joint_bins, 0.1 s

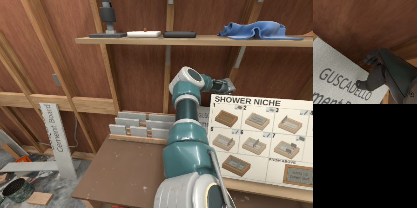R joints 126 67 85 62 -81 -48 -72, 12 -857 139, -10 -4 -99, 29 -96 1, 58, tips 15 10 124, 21 83 125, 4 83 125, -13 84 121, -27 86 109. Torso joints 720. Base. Head -66 33. Camera 86 -89 601, 34 -76 -55, -91 -41 0

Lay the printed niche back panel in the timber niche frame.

127 128 126 125 127 126 132 155 128 128 128 128 128 128 128 128 128 128 128 128 128 128 128 128 128 128 128 128 128
